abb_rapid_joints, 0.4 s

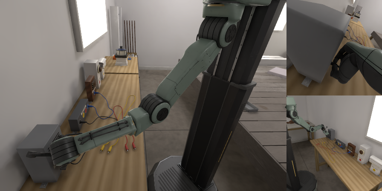R joints -3 42 49 -40 -96 124, 738 -118 38, 26 -13 -96, -46 -89 0, 0, tips 20 44 129, 24 68 132, 8 54 76, -14 51 68. Torso joints 651. Base. Camera 694 413 627, -47 -73 -49, -85 52 4
MoveAbsJ [-2.7,41.6,48.9,-39.9,-96.1,123.5], vmax, fine, tool0;
g_MoveTo 0.0;
Set_thumb [20.1,43.8,128.7];
Set_index [24.3,67.6,132.0];
Set_middle [8.2,54.0,76.0];
Set_ring [-13.6,51.4,67.7];
Set_torso [651.0];
Set_base [0.0,0.0,0.0];

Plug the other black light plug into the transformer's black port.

MoveAbsJ [-3.1,40.0,53.4,-40.1,-98.5,121.9], vmax, fine, tool0;
g_MoveTo 0.5;
Set_thumb [20.1,42.0,128.9];
Set_index [24.6,69.6,132.3];
Set_middle [8.2,54.0,76.5];
Set_ring [-13.6,51.4,67.6];
Set_base [-0.1,0.0,0.0];
